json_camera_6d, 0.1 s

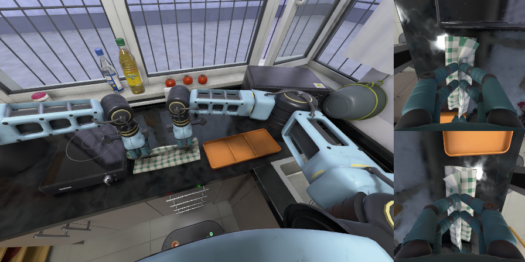R -54 50 552, -1 63 78, 24 76 -61, 0, tips 19 -6 132, 19 9 132, -19 9 131, -19 -7 131. L -213 83 523, 0 63 78, -25 -75 61, 0, tips 19 7 131, 19 -9 131, -19 -8 131, -19 7 131. Base. Head -14 50. Camera 551, 0 -64 -77
{"right": {"position": [-0.054, 0.050, 0.552], "rotation": [0.971, -0.180, 0.158, 0.239, 0.756, -0.609], "gripper": 0.000, "thumb": [0.019, -0.006, 0.132], "index": [0.019, 0.009, 0.132], "middle": [-0.019, 0.009, 0.131], "ring": [-0.019, -0.007, 0.131]}, "left": {"position": [-0.213, 0.083, 0.523], "rotation": [-0.967, 0.196, -0.163, -0.255, -0.750, 0.610], "gripper": 0.000, "thumb": [0.019, 0.007, 0.131], "index": [0.019, -0.009, 0.131], "middle": [-0.019, -0.008, 0.131], "ring": [-0.019, 0.007, 0.131]}, "base": [0.000, 0.000, 0.000], "head": [-0.245, 0.872]}

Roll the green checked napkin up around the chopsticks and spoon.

{"right": {"position": [-0.044, 0.093, 0.539], "rotation": [0.971, -0.181, 0.157, 0.240, 0.749, -0.618], "gripper": 0.000, "thumb": [0.019, 0.011, 0.122], "index": [0.019, -0.017, 0.117], "middle": [-0.019, -0.014, 0.118], "ring": [-0.019, 0.017, 0.117]}, "left": {"position": [-0.202, 0.128, 0.509], "rotation": [-0.967, 0.195, -0.162, -0.254, -0.744, 0.618], "gripper": 0.000, "thumb": [0.019, -0.009, 0.123], "index": [0.019, 0.014, 0.118], "middle": [-0.019, 0.014, 0.119], "ring": [-0.019, -0.016, 0.118]}, "base": [0.000, 0.000, 0.000], "head": [-0.247, 0.873]}
